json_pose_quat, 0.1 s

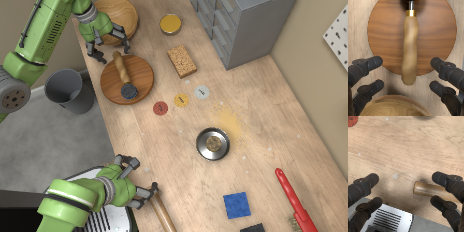R 447 -50 130, 37 13 -92, 35 -94 0, 69, tips 18 -43 146, 18 42 147, -18 42 147, -18 -42 146. L 495 361 104, 13 -19 -97, -99 0 -13, 62, tips 18 39 146, 18 -39 147, -18 -39 146, -18 42 147. Camera 549 -166 823, 6 33 -94, 93 -36 -7
{"right": {"position": [0.447, -0.050, 0.130], "rotation": [0.034, -0.964, -0.172, -0.198], "gripper": 0.069, "thumb": [0.018, -0.043, 0.146], "index": [0.018, 0.042, 0.147], "middle": [-0.018, 0.042, 0.147], "ring": [-0.018, -0.042, 0.146]}, "left": {"position": [0.495, 0.361, 0.104], "rotation": [0.023, 0.699, -0.705, 0.114], "gripper": 0.062, "thumb": [0.018, 0.039, 0.146], "index": [0.018, -0.039, 0.147], "middle": [-0.018, -0.039, 0.146], "ring": [-0.018, 0.042, 0.147]}}

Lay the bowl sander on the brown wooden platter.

{"right": {"thumb": [0.018, -0.042, 0.146]}, "left": {"position": [0.496, 0.362, 0.119], "rotation": [0.014, 0.698, -0.705, 0.123], "gripper": 0.064, "thumb": [0.018, 0.040, 0.146], "index": [0.018, -0.040, 0.147], "middle": [-0.018, -0.040, 0.146], "ring": [-0.018, 0.040, 0.147]}}
